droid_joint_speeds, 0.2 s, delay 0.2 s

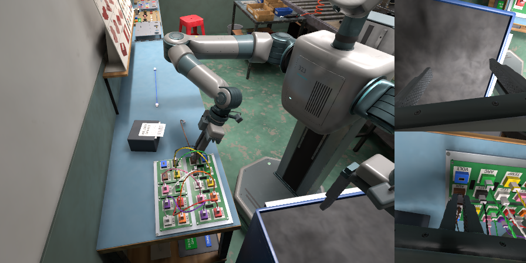R joints 95 26 -98 126 -115 92 -58, 558 -79 861, 43 -7 -90, 33 94 9, 13. L joints 129 68 -101 117 -66 106 -130, 452 400 1063, 0 0 -100, 0 -100 0, 128. Torso joints 592. Base. Camera 805 403 1509, -33 -63 -70, -88 47 -1

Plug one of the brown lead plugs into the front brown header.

[0.00, 0.00, -0.06, 0.04, -0.09, 0.06, 0.02, 1.00, 0.00, -0.01, 0.00, -0.01, 0.00, 0.00, 0.00, 0.00, 0.000, 0.000, 0.000, 0.00]
